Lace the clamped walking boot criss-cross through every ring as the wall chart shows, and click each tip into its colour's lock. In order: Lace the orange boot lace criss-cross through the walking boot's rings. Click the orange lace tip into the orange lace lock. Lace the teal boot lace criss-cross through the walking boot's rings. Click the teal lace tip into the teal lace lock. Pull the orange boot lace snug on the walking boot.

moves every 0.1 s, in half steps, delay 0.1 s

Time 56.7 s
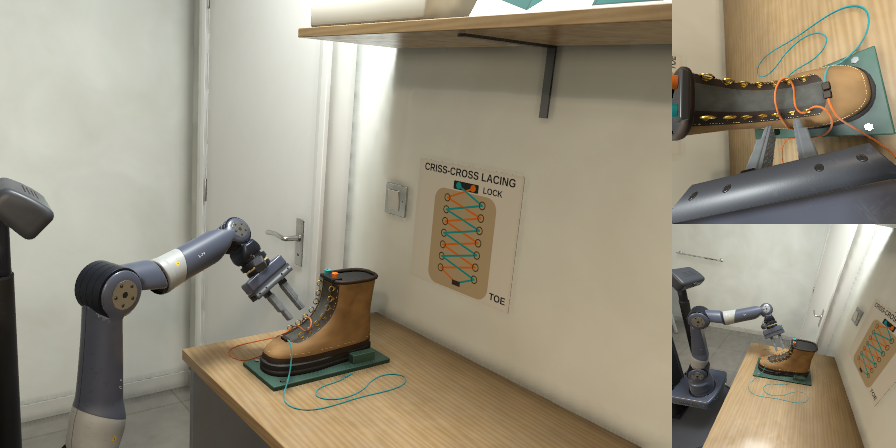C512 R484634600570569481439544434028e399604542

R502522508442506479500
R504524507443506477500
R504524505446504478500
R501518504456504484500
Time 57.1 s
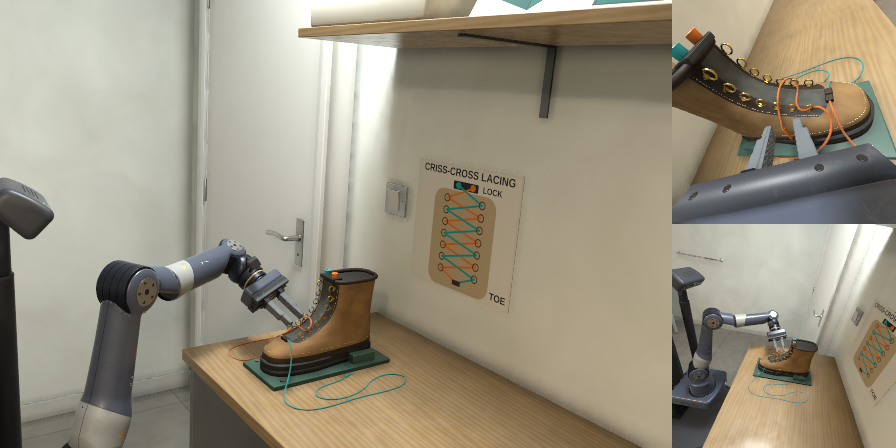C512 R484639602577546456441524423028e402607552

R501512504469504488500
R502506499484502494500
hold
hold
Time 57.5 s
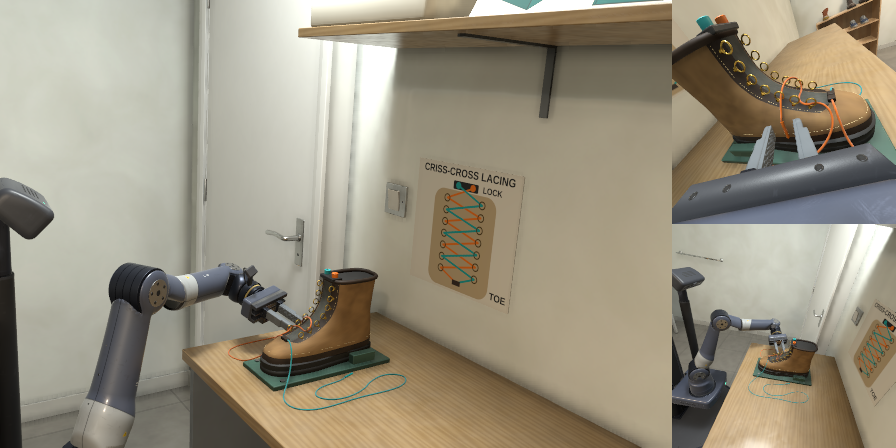C512 R484642603579526445441509420028e404610560

hold
hold
hold
R501498498
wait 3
R505496494496508499494
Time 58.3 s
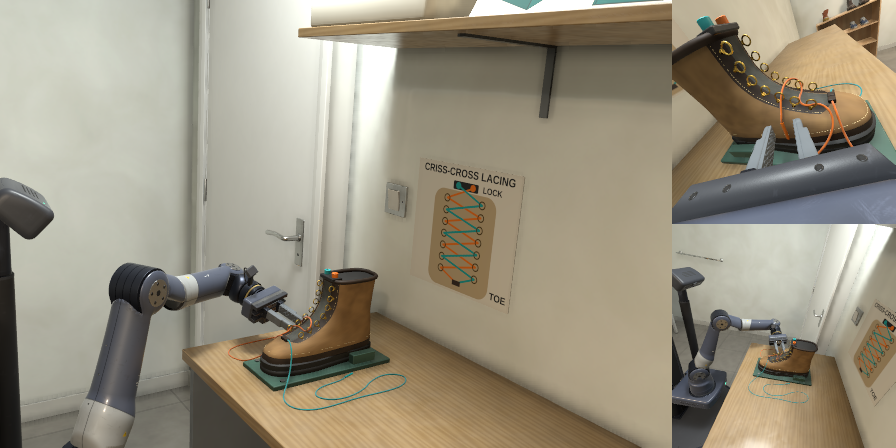C512 R485641603579526445441510420028e404610560

R509492493489516497500
R512492492487518498500
R512492492489518497500
R507494494
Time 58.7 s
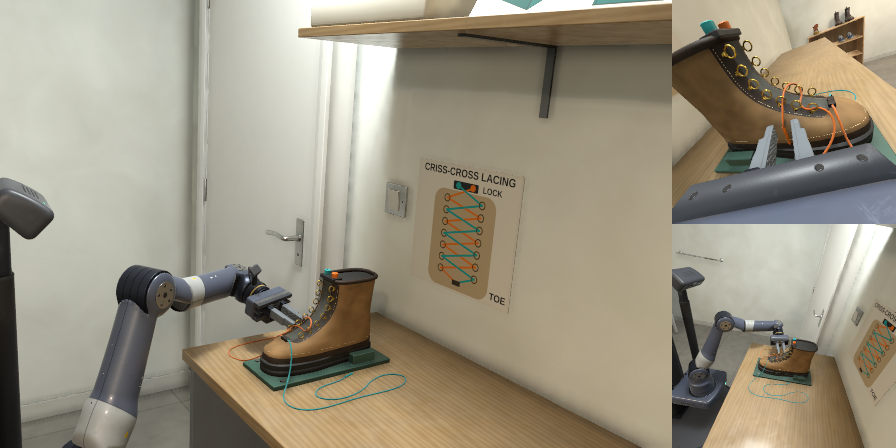C512 R486640602573520435432505426022e409614566

hold
R501498496500500500500
hold
hold
R503500495500500500492
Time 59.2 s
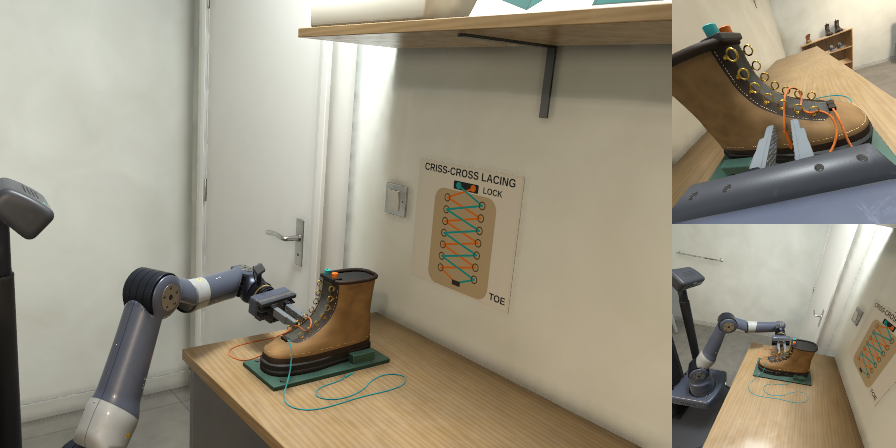C512 R487640602571519432430504428022e409614567

R504500491500500500478
R506500492
hold
hold
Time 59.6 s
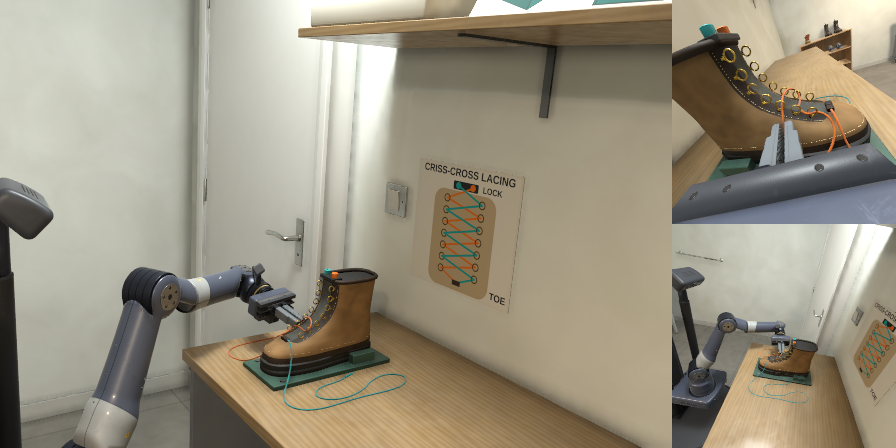C512 R487640601571519432430504429005e409614567

hold
hold
R496498501499496502500
R487494506498492509500
R476484511494482523500
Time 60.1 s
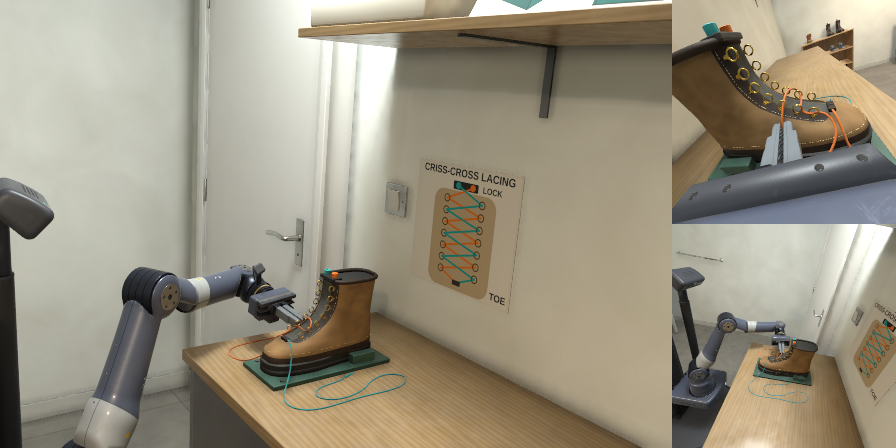C512 R486639602572520433431502427004e409614566

R467476514488470539500
R464472512487462548500
R464472512485458550500
R467472509484456553500
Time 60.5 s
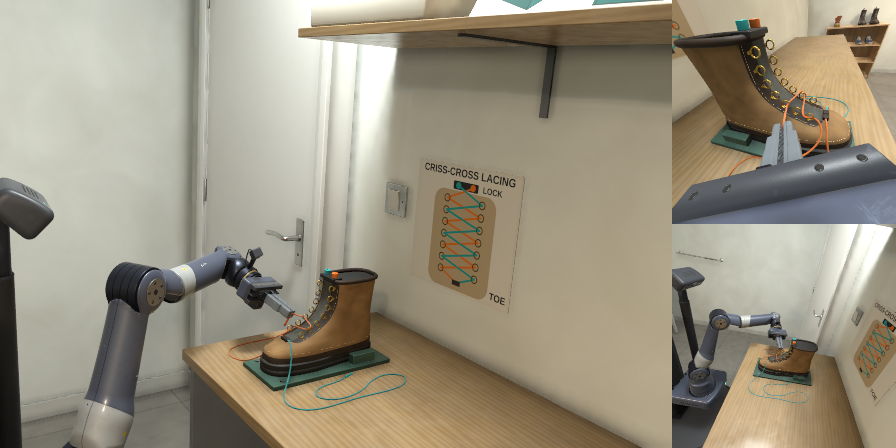C512 R479634605577540451458474413004e402608556

R469470509481456551500
R474468505480454547500
R482468501479450543500
R489464497479446542500
